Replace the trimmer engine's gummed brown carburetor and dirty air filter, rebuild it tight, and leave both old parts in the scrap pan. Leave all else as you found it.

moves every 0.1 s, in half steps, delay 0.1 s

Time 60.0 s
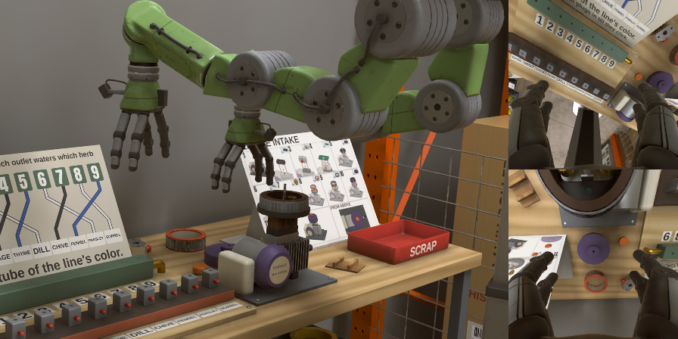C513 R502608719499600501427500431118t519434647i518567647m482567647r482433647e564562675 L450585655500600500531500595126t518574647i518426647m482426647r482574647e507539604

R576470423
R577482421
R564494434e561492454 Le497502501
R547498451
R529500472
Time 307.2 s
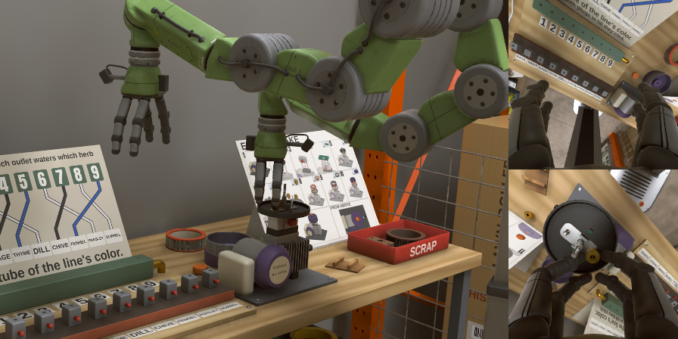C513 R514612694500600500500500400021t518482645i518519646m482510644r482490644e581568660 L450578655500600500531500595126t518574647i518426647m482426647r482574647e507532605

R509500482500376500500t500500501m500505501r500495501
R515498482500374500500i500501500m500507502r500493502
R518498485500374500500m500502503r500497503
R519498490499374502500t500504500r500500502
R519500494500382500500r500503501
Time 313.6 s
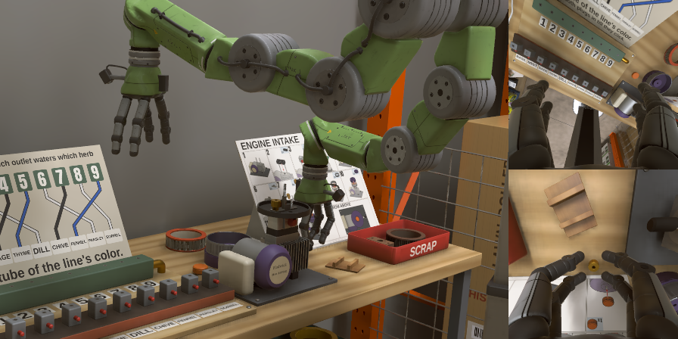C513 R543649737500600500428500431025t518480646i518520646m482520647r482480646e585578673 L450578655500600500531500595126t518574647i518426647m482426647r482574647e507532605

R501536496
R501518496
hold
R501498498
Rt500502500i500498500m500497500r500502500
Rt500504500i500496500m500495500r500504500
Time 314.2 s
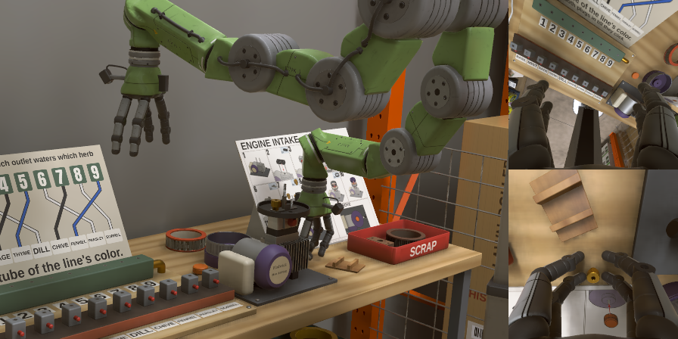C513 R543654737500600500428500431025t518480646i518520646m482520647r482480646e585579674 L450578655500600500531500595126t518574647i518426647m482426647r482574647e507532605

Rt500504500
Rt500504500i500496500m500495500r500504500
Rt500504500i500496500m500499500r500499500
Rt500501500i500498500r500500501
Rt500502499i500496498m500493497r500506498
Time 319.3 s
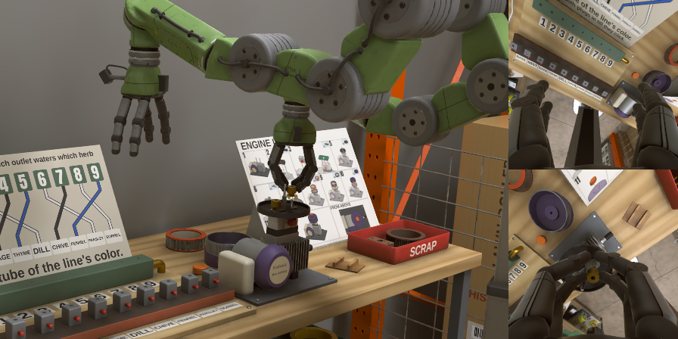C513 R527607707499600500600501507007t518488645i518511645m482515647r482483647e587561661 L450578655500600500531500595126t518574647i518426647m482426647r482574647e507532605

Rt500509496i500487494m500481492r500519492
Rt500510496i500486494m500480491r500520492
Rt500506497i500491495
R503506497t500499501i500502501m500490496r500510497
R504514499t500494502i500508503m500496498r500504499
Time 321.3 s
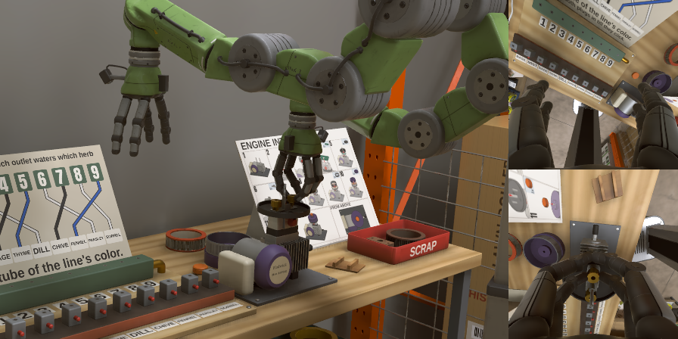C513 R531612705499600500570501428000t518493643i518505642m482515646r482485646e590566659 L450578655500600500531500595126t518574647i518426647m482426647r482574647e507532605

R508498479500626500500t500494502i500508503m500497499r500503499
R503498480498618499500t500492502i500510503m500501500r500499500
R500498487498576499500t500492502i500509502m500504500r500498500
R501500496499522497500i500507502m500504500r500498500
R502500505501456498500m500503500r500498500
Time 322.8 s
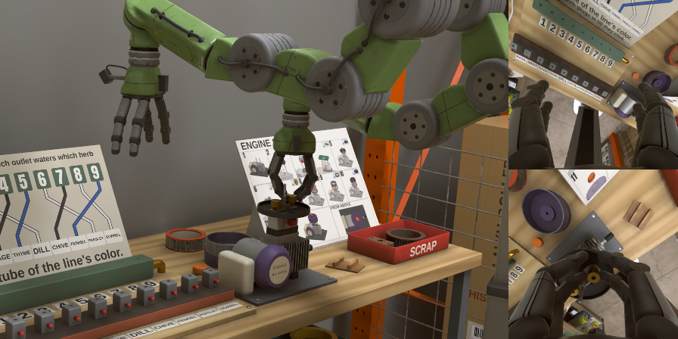C513 R527612707500600500600500507014t518485647i518515647m482517647r482484647e588563660 L450578655500600500531500595126t518574647i518426647m482426647r482574647e507532605

R517498495500596500500t500512495i500482492m500481492r500520491
R520498492502622501500t500509496i500486494m500481492
R517498487500626500500t500505498i500492496
R514498484500626500500t500498501i500502501m500491497r500510496
R512498483500626500500t500495502i500507503m500496499r500504498
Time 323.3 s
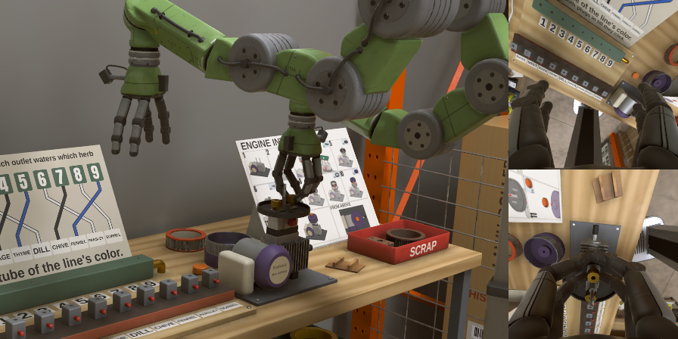C513 R531612705500600500561501421000t518492643i518505642m482515646r482485646e591568658 L450578655500600500531500595126t518574647i518426647m482426647r482574647e507532605

R508498479500624500500t500494502i500508503m500498499r500502499
R505498481500616500500t500492502i500510503m500501500r500499500
R503498486498576499500t500492501i500510502m500503500r500497500
R500498494498524499500t500494501m500503500
R501500504500456500500m500503500r500498500
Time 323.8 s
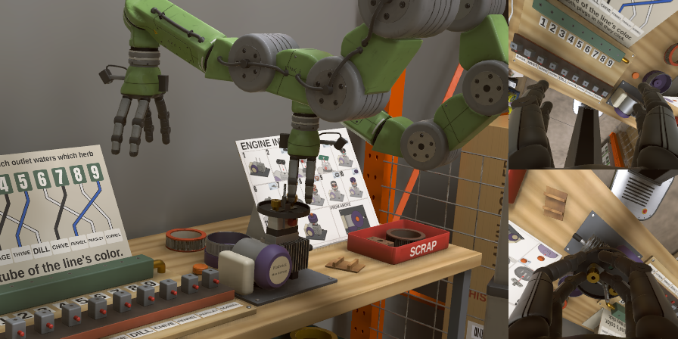C513 R532612702500600501488500401019t518482646i518517646m482518646r482482647e592572657 L450578655500600500531500595126t518574647i518426647m482426647r482574647e507532605

R500500513500404500500m500501500
R498498516500380500500
R493498514500374500500
R489498513500374500500
R488498510502374501500t500502500i500498500m500498500r500503500
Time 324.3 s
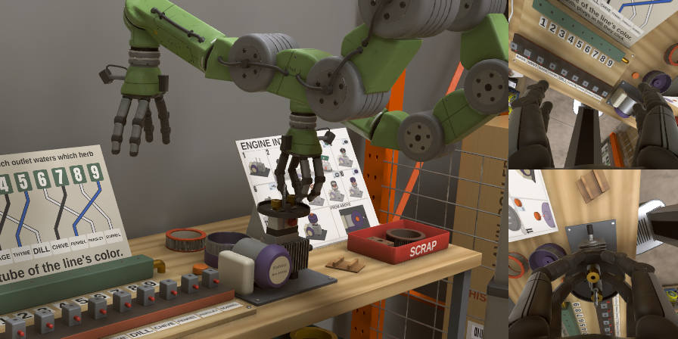C513 R531612705500600500569500427023t518480646i518519646m482519646r482480647e590568659 L450578655500600500531500595126t518574647i518426647m482426647r482574647e507532605

R485498507502374501500t500504500i500496500m500496500r500505500
R484498503502382501500t500504500
R490498498499424502500t500504500i500496500m500496500r500501500
R499498497499478502500t500502500i500499500m500499500r500501500
R510498497500544500500t500503499i500496499m500494498r500507498
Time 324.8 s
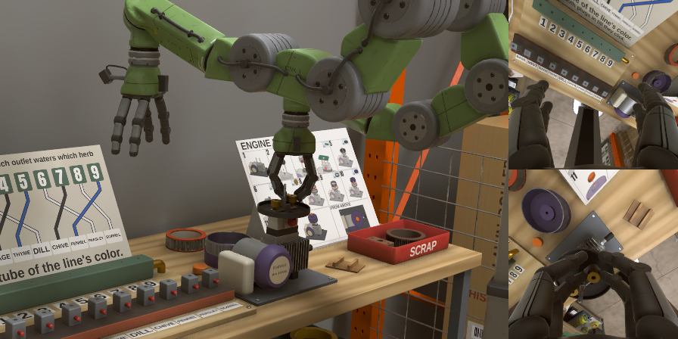C513 R527612707500600500600500507014t518485646i518515646m482517647r482483647e588563660 L450578655500600500531500595126t518574647i518426647m482426647r482574647e507532605

R517498495502596501500t500506497i500489496m500488495r500514495
R518498492502622501500t500511495i500483492m500481492r500520491
R517498487500626500500m500481492r500520491e509514493
R514498484498626499500i500492496
R512498483500626500500t500502499i500497499m500486494r500515494
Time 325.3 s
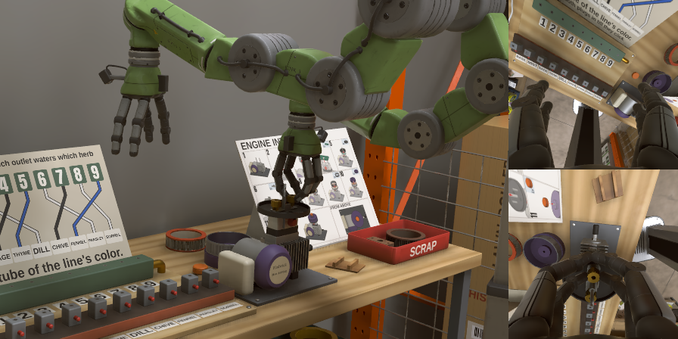C513 R531612705500600500561500421000t518493643i518504642m482515646r482485646e591567658 L450578655500600500531500595126t518574647i518426647m482426647r482574647e507532605

R508498479500626500500t500498501i500501501m500490496r500511496
R505498481500618500500t500493502i500509503m500498499r500502498
R503498486498576499500t500489503i500514504m500503500r500497500
R502498494498522499500m500504500r500496500
R501498504500456500500i500508502
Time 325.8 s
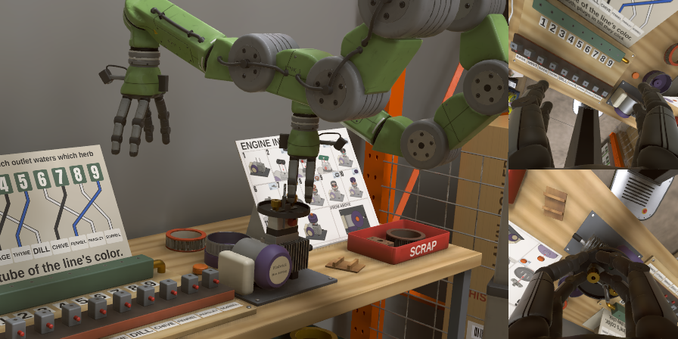C513 R532612702500600500489500401018t518482646i518516646m482518646r482482646e592571657 L450578655500600500531500595126t518574647i518426647m482426647r482574647e507532605

R500498513500404500500m500502501
R496500516500380500500
R493500514500374500500
R489498513500374500500
R488496510502374501500t500503500i500498500m500496500r500503500
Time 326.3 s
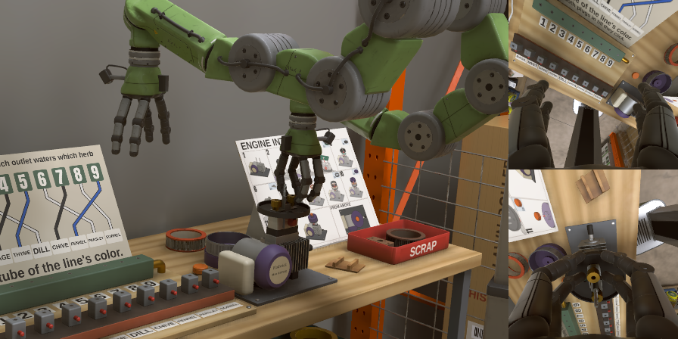C513 R530612706500600500576500435023t518481647i518519646m482520647r482480647e590566659 L450578655500600500531500595126t518574647i518426647m482426647r482574647e507532605

R485498505501374503500t500505500i500495500m500494500r500505500
R485498501499382502500t500505500m500494500
R490498498500424500500t500504500i500495500m500499499r500505500
R498498499502478501500t500501499i500498499m500495498r500504499
R510498497502544501500t500505498i500493497m500489496r500510496
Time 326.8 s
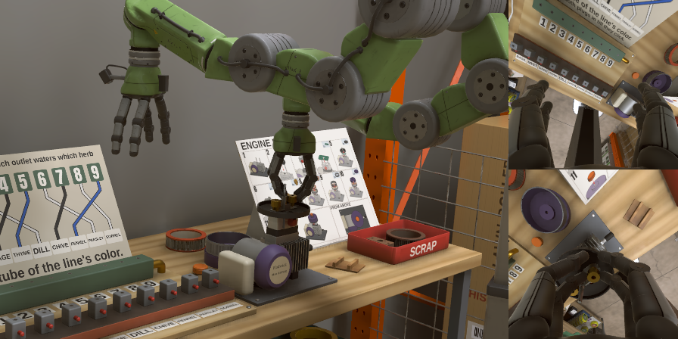C513 R527612707500600500600500507012t518487646i518514646m482517647r482484647e588563660 L450578655500600500531500595126t518574647i518426647m482426647r482574647e507532605

R517498495500596500500t500509496i500487494m500482493r500516493
R520498492500622500500t500511495i500484493m500479491r500519491
R517498489500626500500i500489495
R514498484500626500500t500502499i500496498m500484493r500515494
R512498483500626500500t500498501i500501501m500489496r500510496
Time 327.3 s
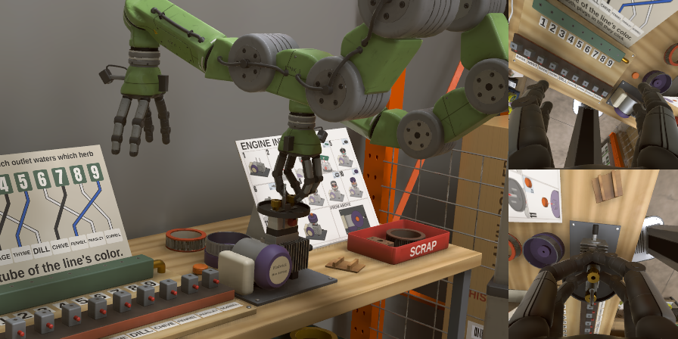C513 R531612705500600500569500428000t518493643i518505642m482515647r482485646e590567659 L450578655500600500531500595126t518574647i518426647m482426647r482574647e507532605

R508498479500626500500t500495501i500505502m500493497r500507497
R505496481500618500500t500492502i500510503m500499499r500501499
R503498486500576500500t500490502i500513503m500504500r500497500
Rm500504500r500497500
R501498498498504499500m500504500r500497500
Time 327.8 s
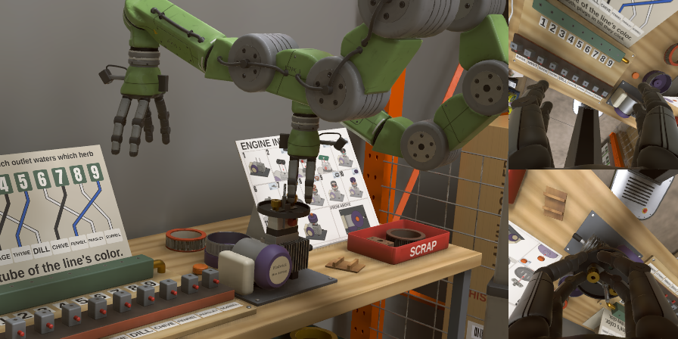C513 R532612702500600501487501401017t518483646i518516646m482517647r482482647e592572657 L450578655500600500531500595126t518574647i518426647m482426647r482574647e507532605

Rm500502500
Rr500499500
hold
Rr500501500
R503500499500492500500
R502500505500452500500
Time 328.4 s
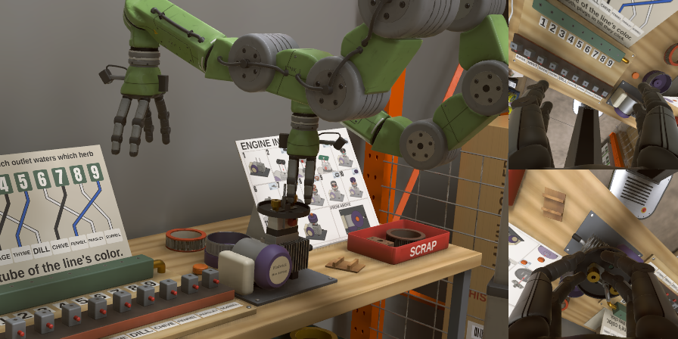C513 R532612702500600500488500401023t518481646i518519646m482520647r482480647e591572657 L450578655500600500531500595126t518574647i518426647m482426647r482574647e507532605

R500500511500406500500
R496498516502380501500
R492498516502374501500
R489498513502374501500
R488498510500374500500t500502500i500498500m500497500r500503500
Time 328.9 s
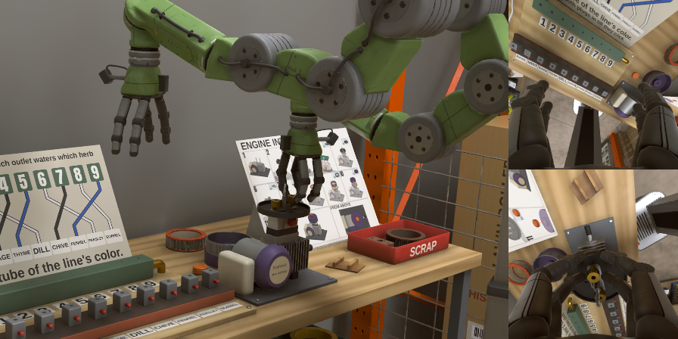C513 R531612705500600500560500420023t518481646i518519646m482520646r482481646e590568659 L450578655500600500531500595126t518574647i518426647m482426647r482574647e507532605

R485498505500374500500t500504500i500496500m500495500r500505500
R484498503501382503500t500504500
R490498498501424503500t500504500i500496500m500498500r500500499
R499498497500478500500t500499500i500500501r500502499
R510498497500544500500t500503499i500495499m500493498r500507498e503500499
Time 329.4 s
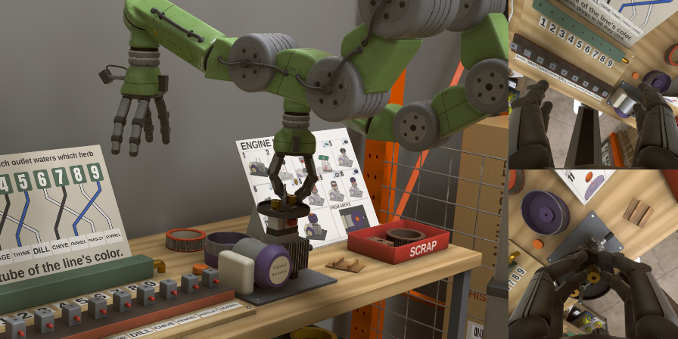C513 R527612707500600500600500507014t518486646i518515646m482517647r482483646e588563660 L450578655500600500531500595126t518574647i518426647m482426647r482574647e507532605

R517498495500594500500t500507497i500489495m500486494r500514495
R518498492502620501500t500512495i500482492m500480491r500521492
R517498487500626500500i500486493m500480491r500520491
R516498485500626500500i500492497
R513498481500626500500t500502499i500498499m500485494r500515494
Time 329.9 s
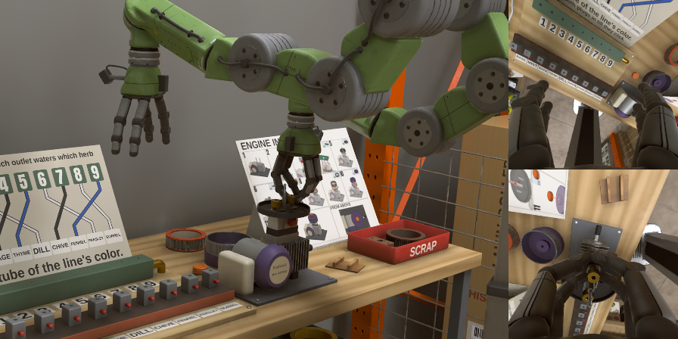C513 R530612706500600500577501436000t518492643i518504642m482515646r482485646e590566659 L450578655500600500531500595126t518574647i518426647m482426647r482574647e507532605

R508496479500626500500t500499501i500502501m500489496r500511496
R505498481498618499500t500493502i500509503m500498499r500502499
R503498486498576499500t500489503i500514504m500504500r500497500
R502498494500524500500m500504500r500496500
R501498504500456500500m500504500r500496500
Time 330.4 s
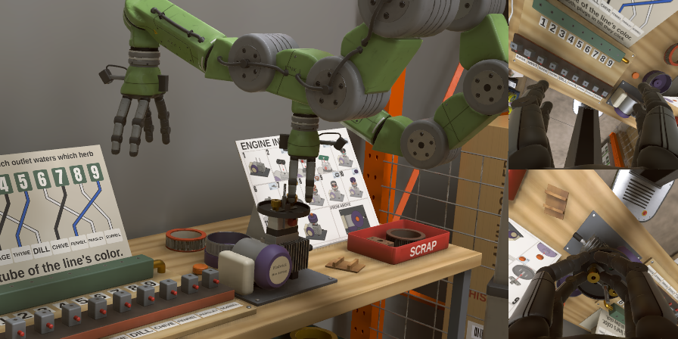C513 R532612702500600500489500401010t518486645i518512645m482517646r482483646e592571657 L450578655500600500531500595126t518574647i518426647m482426647r482574647e507532605

R500498513500404500500m500502500r500498500
R496500516500380500500
R493500514500374500500
R489498513500374500500
R488498510502374501500t500503500i500498500m500498500r500503500
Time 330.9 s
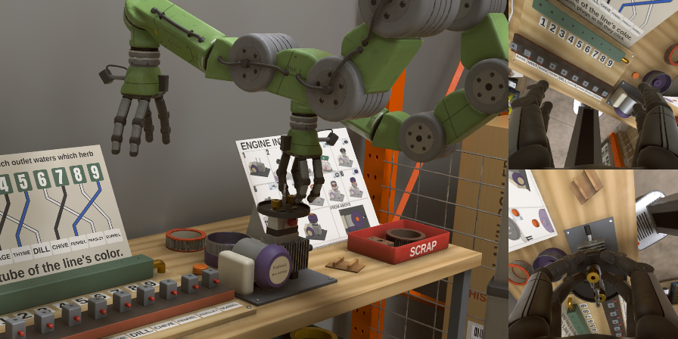C513 R531612705500600500560500420022t518481647i518519646m482520646r482480647e590568658 L450578655500600500531500595126t518574647i518426647m482426647r482574647e507532605

R485498505502374501500t500505500i500496500m500496500r500505500
R485498501500382500500t500505500i500495500m500496500
R490496498500424500500t500504500i500495500m500496500r500505500
R499498497499478502500m500495500r500500499
R510498497501544503500t500503499i500496499m500495499r500505498
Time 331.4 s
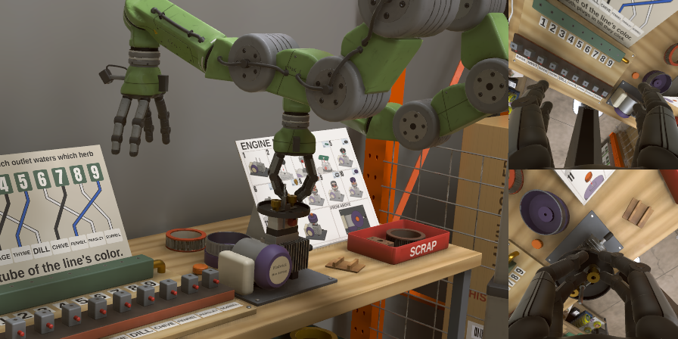C513 R527612707500600500600500507011t518487647i518514646m482517647r482484647e588563660 L450578655500600500531500595126t518574647i518426647m482426647r482574647e507532605

R517498495502596501500t500507497i500491496m500489495r500512495
R518498492500622500500t500511495i500485493m500482492r500519493
R517498487500626500500t500510495i500486492m500481491r500520491
R514498484500626500500t500506497i500490495m500482492
R511498483500626500500t500503499i500495498m500486494r500515494
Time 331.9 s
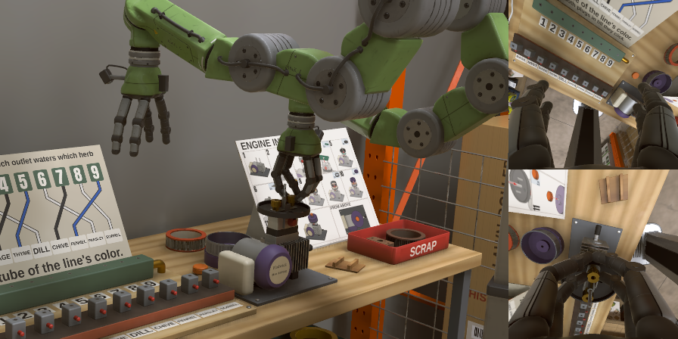C513 R531612705500600501570501428000t518494644i518505643m482515646r482485646e591568658 L450578655500600500531500595126t518574647i518426647m482426647r482574647e507532605

R508498479500626500500t500499500i500501500m500490496r500511496
R505498481498616499500t500492502i500509503m500498499r500502499
R503498486498576499500t500487502i500514503m500504500r500497500
R502498494500524500500t500489502i500513503r500496500
R501500504500456500500m500504500
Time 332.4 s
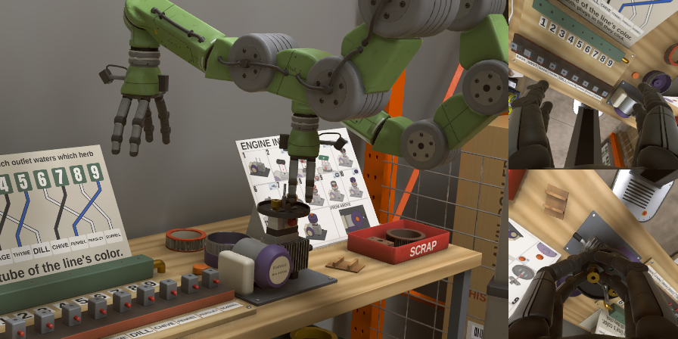C513 R532612702500600500488500401015t518484646i518515645m482517646r482482646e592572657 L450578655500600500531500595126t518574647i518426647m482426647r482574647e507532605

R500500513500404500500i500503501
R496498516500378500500
R495498515500374500500m500500501
R489498513500374500500e490470509
R486498510500376500500t500502500i500497500m500498500r500502500
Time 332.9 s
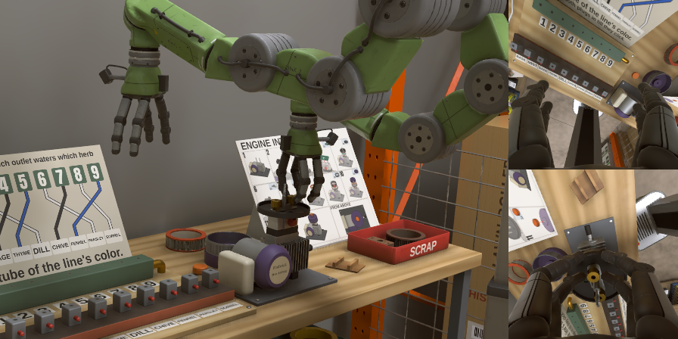C513 R531612705500600500560500420024t518480646i518520647m482520646r482480646e590568659 L450578655500600500531500595126t518574647i518426647m482426647r482574647e507532605

R485498505502376501500t500504500i500495500m500494500r500504500
R484498503501382503500t500504500i500495500r500504500
R490498498501424503500t500504500i500495500m500495500r500504500
R499498497500478500500t500504500m500499499r500504500
R510498497500544500500t500502499i500496498m500493497r500504498
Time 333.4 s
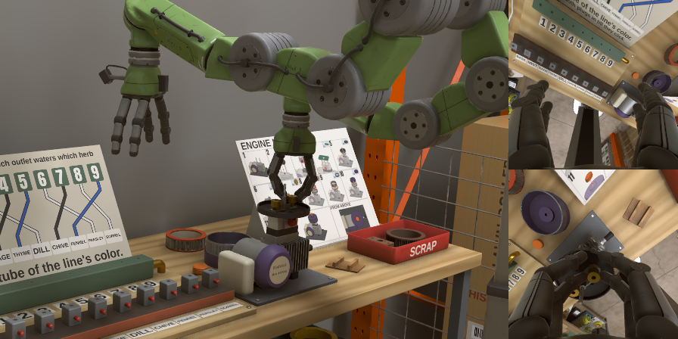C513 R527612707500600500600500505015t518484646i518515647m482517647r482483647e588562660 L450578655500600500531500595126t518574647i518426647m482426647r482574647e508532605

R517498495500594500500t500506497i500490495m500487494r500511495
R518498492502620501500t500510495i500484492m500480491r500518492
R517498489500626500500i500485493m500479491r500519492
R516498485500628500500i500491496
R512496483500626500500t500502499i500496499m500484494r500514494
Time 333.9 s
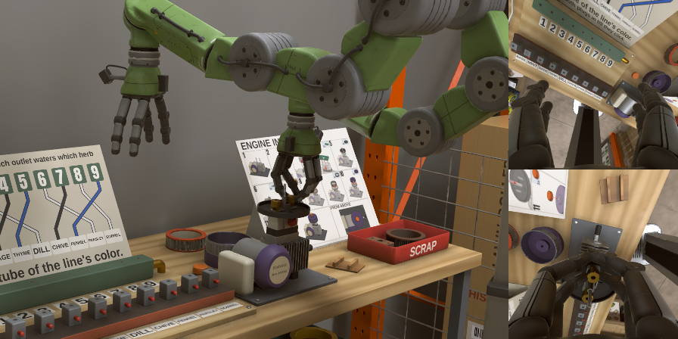C513 R531612705500600500570500428000t518492643i518504642m482515646r482484646e591567658 L450578655500600500531500595126t518574647i518426647m482426647r482574647e508532605

R507496481500626500500t500499500i500501501m500489496r500510496
R505498481500618500500t500493502i500509503m500498499r500503499
R503498486500578500500t500490503i500515504m500504500r500497500
R502498494498522499500m500505500r500496500
R501498504498456499500
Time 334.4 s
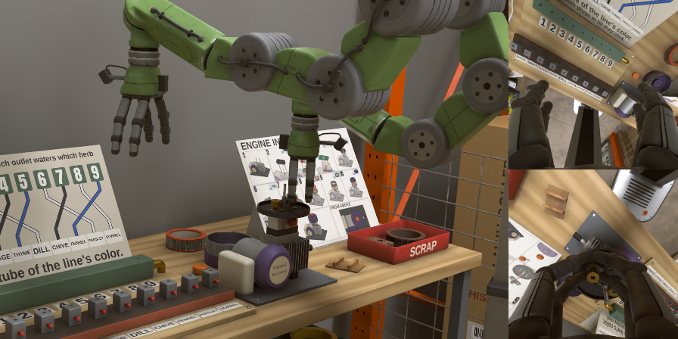C513 R532612702500600501489501401009t518486645i518511645m482516646r482483646e592571657 L450578655500600500531500595126t518574647i518426647m482426647r482574647e507532605

R500500513500404500500
R496500516500380500500t500499500
R493498514500374500500
R489498513500374500500r500501500
R488498510502374501500t500503500i500498500m500498500r500502500
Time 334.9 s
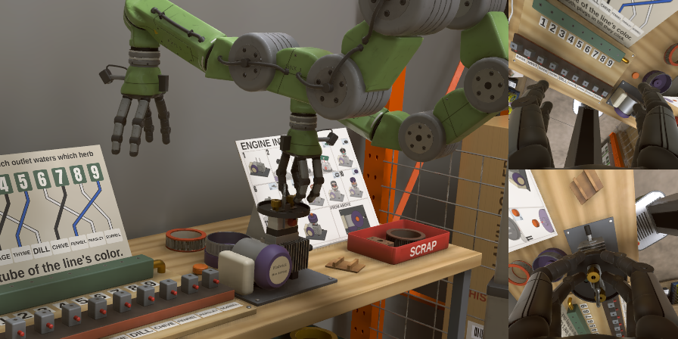C513 R531612705500600500560500420022t518481646i518519646m482520646r482480646e590567659 L450578655500600500531500595126t518574647i518426647m482426647r482574647e507532605

R485498505501374503500t500505500i500495500m500496500r500504500
R485498501499382502500m500495500r500504500
R490498498500424500500t500504500i500495500m500495500r500504500
R498498499502478501500t500501500i500499500m500498500r500499500
R510498497502544501500t500503499i500495498m500495498r500505498
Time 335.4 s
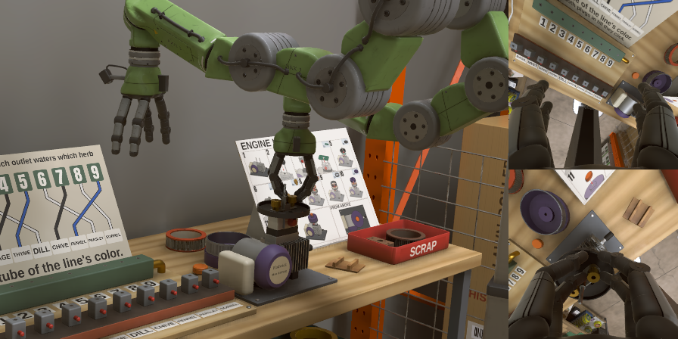C513 R527612707500600500600500507012t518486646i518514647m482516647r482483647e588563660 L450578655500600500531500595126t518574647i518426647m482426647r482574647e508532605

R517498495500596500500t500507497i500489495m500488495r500512495
R518498492500620500500t500512494i500483492m500481491r500519492
R517498489500626500500r500519492
R514498484500626500500t500506497m500482492
R512498483500626500500t500503499i500496498m500486494r500514494
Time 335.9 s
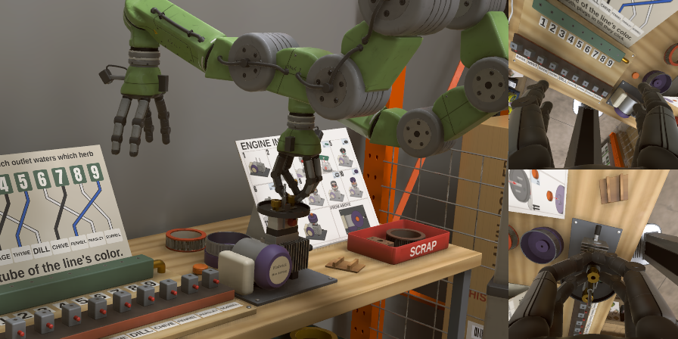C513 R531612705500600500570500428000t518493643i518505642m482515646r482485646e591568658 L450578655500600500531500595126t518574647i518426647m482426647r482574647e508532605

R508498479500626500500t500498500i500501500m500490496r500510496
R505498481500618500500t500492502i500509503m500498499r500502499
R503498486500576500500t500488503i500514504m500504501r500497501
R502498494498532499500i500513504m500505501r500497501
R501498496498506499500r500497501
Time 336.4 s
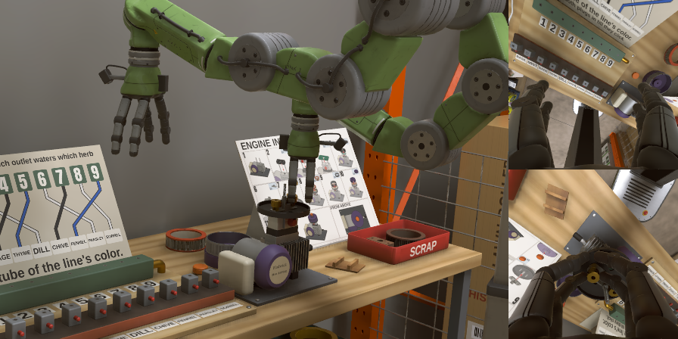C513 R532612702500600501488501401015t518483646i518514646m482517646r482482646e592572657 L450578655500600500531500595126t518574647i518426647m482426647r482574647e508532605

Rt500499500
Ri500501500r500499500
hold
R503500499500492500500
R502500507500450500500
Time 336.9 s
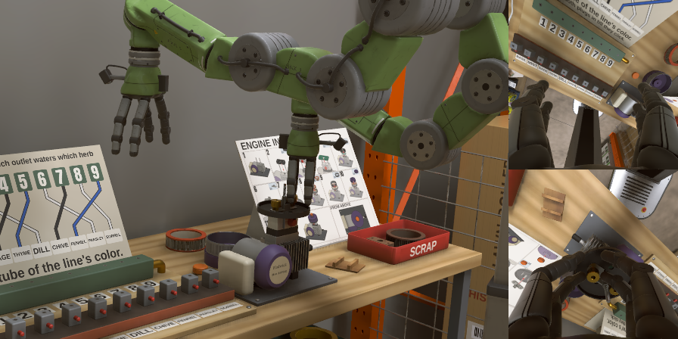C513 R532612702500600500488500401023t518481646i518519647m482519646r482480647e591571657 L450578655500600500531500595126t518574647i518426647m482426647r482574647e507532605

R500500513500404500500m500502500
R497498514500380500500
R493498514502374501500
R489498513502374501500m500499500e490472509
R488498510500374500500t500502500i500497500m500497500r500503500
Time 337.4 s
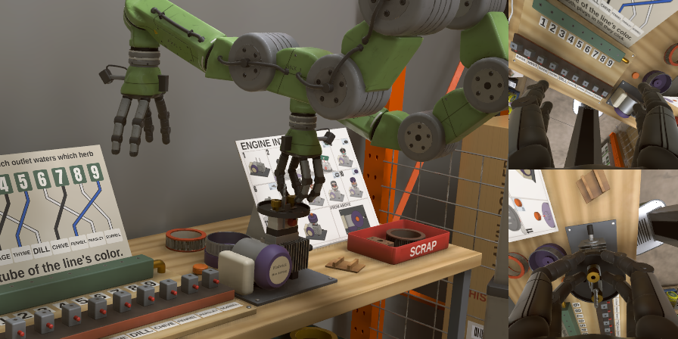C513 R531612705500600500569500427023t518481646i518519647m482520646r482480647e590568658 L450578655500600500531500595126t518574647i518426647m482426647r482574647e507532605

R485498505500374500500t500504500i500495500m500495500r500505500
R484498503501382503500t500504500i500495500m500495500r500505500
R489498500501424503500t500504500i500495500m500495500r500501500
R498498495499478502500t500501500i500497499m500497499r500504499
R510498491500544500500t500504498i500492496m500491496r500511496
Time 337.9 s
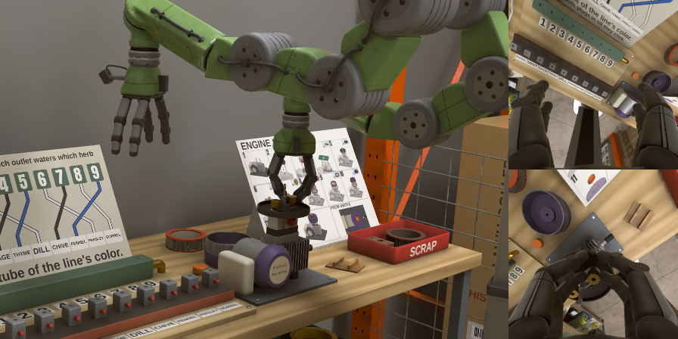C513 R527612708500600500600500507012t518486646i518514647m482516647r482482647e588562660 L450578656500600500531500595126t518574647i518426647m482426647r482574647e507532605

R517498489500596500500t500508496i500486493m500484493r500518492
R519498488500622500500t500511495i500484493m500481492r500521491
R516498485500626500500i500489495m500481492r500520491
R513496481500626500500t500503499i500496499m500486494r500516494
R509496480500628500500t500499501i500502501m500491497r500511496
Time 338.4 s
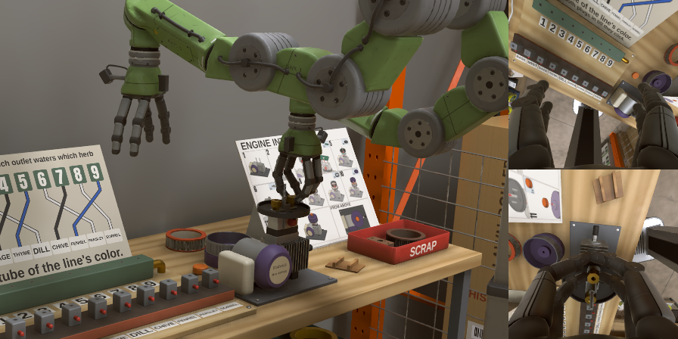C513 R531612705500600501562501421000t518492644i518503642m482515646r482485646e591567658 L450578655500600500531500595126t518574647i518426647m482426647r482574647e508532605

R506496479500628500500t500496501i500505502m500494498r500507497
R501496479500618500500t500492502i500511503m500500499r500501499
R499498485500578500500t500491502i500514503m500503500r500497500
R500498494500526500500i500511503m500504500r500497500
R501498504498458499500r500497500
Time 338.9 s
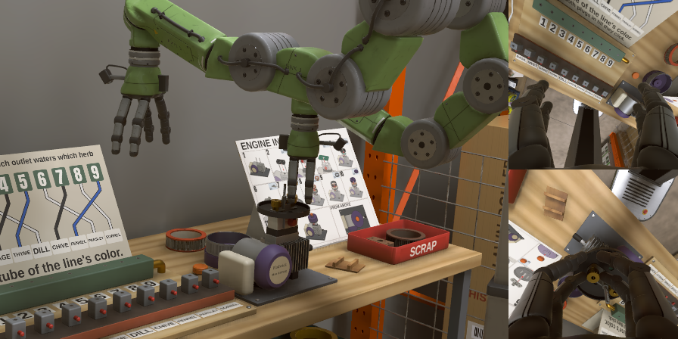C513 R532612702500600501489501401019t518482646i518517646m482518646r482482647e592571657 L450578655500600500531500595126t518574647i518426647m482426647r482574647e507532605

R502500513498406499500r500498500
R498500516499380502500r500499500
R493498514499374502500
R490498511500374500500
R486498510502374501500t500502500i500497500m500498500r500503500
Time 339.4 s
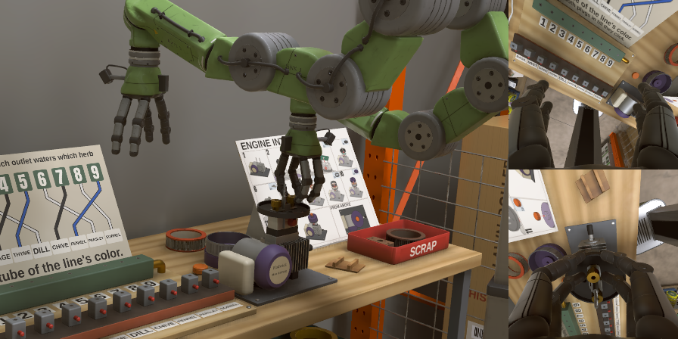C513 R530612706500600500576500435022t518481646i518519647m482520646r482480647e590566659 L450578655500600500531500595126t518574647i518426647m482426647r482574647e507532605

R485498505502374501500t500505500i500494500m500496500r500505500
R484496503501382503500r500505500
R490498498499424502500t500504500m500496500r500506500
R498498495499478502500t500501500i500497499m500498500r500504499
R510498491500544500500t500504498i500492497m500492497r500510496
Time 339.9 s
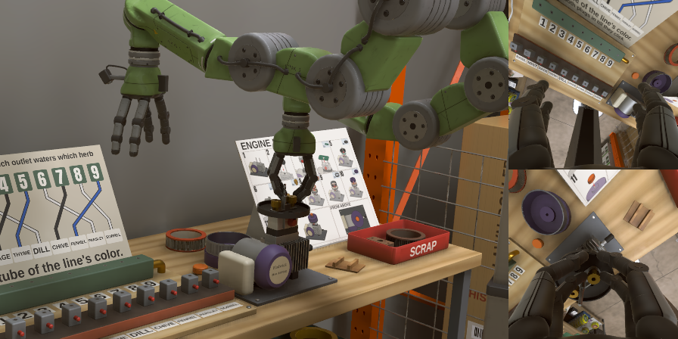C513 R527612708500600500600500507011t518486646i518513647m482517647r482483648e588563660 L450578656500600500531500595126t518574647i518426647m482426647r482574647e507532605

R517498489500594500500t500509496i500486494m500485494r500517493
R519498488500620500500t500511495i500483492m500481492r500520491
R518498485500626500500i500488494r500520491
R515498482500628500500t500503498i500495497m500486494r500516493
R509498480500628500500t500499500i500500499m500491497r500511496
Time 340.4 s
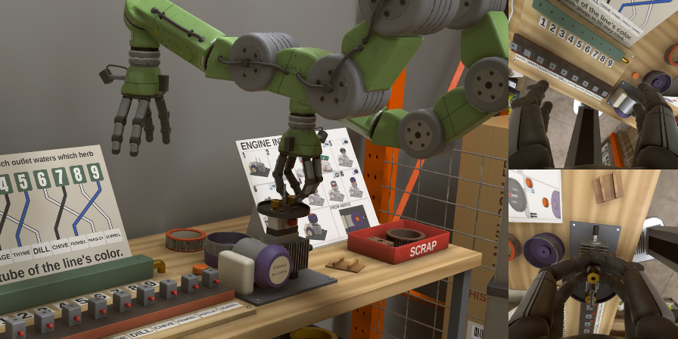C513 R531612705500600501562501421000t518492644i518504643m482515646r482485647e591568658 L450578655500600500531500595126t518574647i518426647m482426647r482574647e508532605

R506496479498628499500t500496501i500504501m500494498r500507497
R504496478498618499500t500492502i500511503m500500499r500501499
R499498485500578500500t500490502i500514504m500503500r500497500
R498498493500524500500t500493502m500504500r500497500
R501498504500456500500
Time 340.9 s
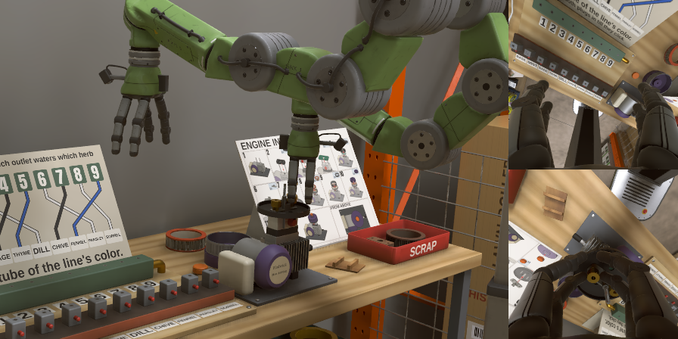C513 R532612702500600501488501401017t518483646i518515646m482518646r482482647e592571657 L450578655500600500531500595126t518574647i518426647m482426647r482574647e507532605

R502500513500406500500
R498500516500380500500m500502501
R493498514500374500500i500501500e490472509
R490498511500374500500
R488498510500374500500t500503500i500497500m500497500r500504500
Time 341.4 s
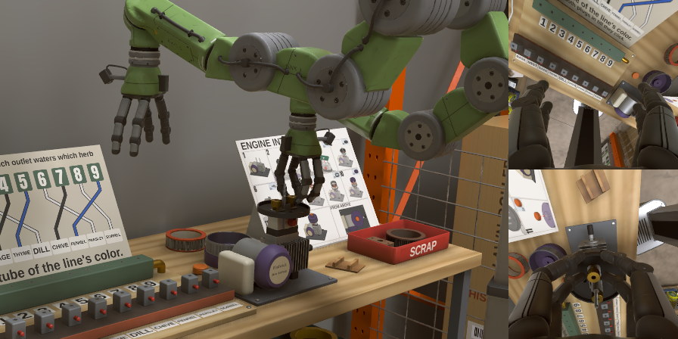C513 R531612705500600500568500427023t518481647i518519647m482520647r482481647e590567658 L450578655500600500531500595126t518574647i518426647m482426647r482574647e507532605

R485498507501374503500t500505500i500495500m500494500r500506500
R484498503501382503500t500505500i500495500
R490498498502424501500t500502500i500498500r500502500
R499498496500478500500t500503498i500495498m500494497r500507497
R510498491500544500500t500507497i500489495m500487495r500515494
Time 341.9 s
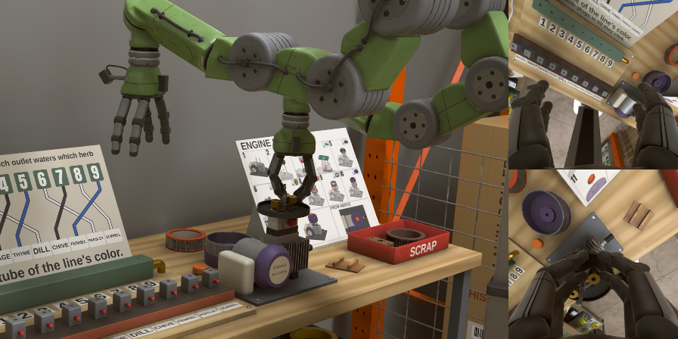C513 R527612708500600500600500507013t518486647i518515647m482517647r482483648e588562660 L450578656500600500531500595126t518574647i518426647m482426647r482574647e507532605

R517498489500594500500t500511495i500483492m500481491r500521490
R519498488500620500500i500486493m500481491r500521490
R518498485499628502500i500491496r500520491
R513496481500630500500t500499501i500501501m500491497r500511496
R510496478500628500500t500495502i500506503m500496499r500506498
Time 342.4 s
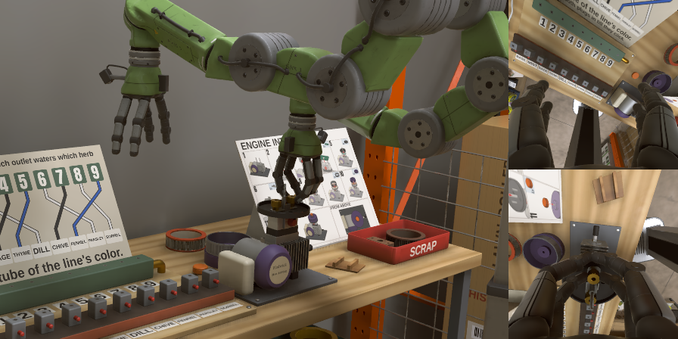C513 R531613706499600501570501429000t518492644i518504642m482515646r482485647e590566659 L450578655500600500531500595126t518574647i518426647m482426647r482574647e508532605

R506496477500628500500t500494502i500508503m500498499r500503499
R502498477500620500500t500492502i500510503m500501500r500499500
R499498485498580499500t500492501i500510502m500503500r500497500
R500498494498524499500m500503500
R501500504500458500500i500505501m500503500r500498499
